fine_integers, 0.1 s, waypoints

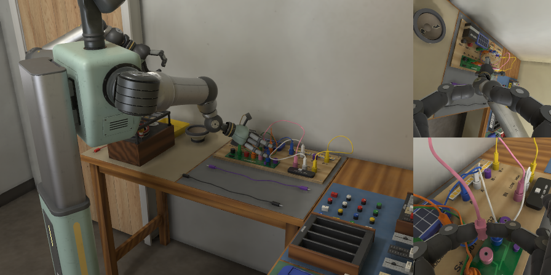R 715 -17 85, 78 -45 -42, -50 -87 0, 7, tips 0 -14 129, 23 76 146, 0 11 131, -23 76 146. L 448 338 371, 70 -39 -60, 39 -49 78, 16, tips 0 18 129, 23 -103 129, 0 -16 131, -23 -103 129. Base. Camera -388 -1289 849, 50 77 -40, 83 -55 -3
71456,-1726,8478,23535,-6304,14999,650,0,-1358,12876,2303,7580,14588,0,1062,13051,-2303,7595,14586,44793,33807,37067,21211,9222,6987,1623,0,1786,12899,2303,-10291,12895,0,-1608,13057,-2303,-10270,12914,0,0,0

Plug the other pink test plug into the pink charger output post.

70540,-1550,6684,23646,-6373,14872,0,0,-460,12278,2303,7680,14488,0,-238,12251,-2303,7740,14561,44801,33785,37068,21253,9193,7015,1625,0,1764,12939,2303,-10295,12912,0,-1677,13027,-2303,-10240,12943,-6,19,-3
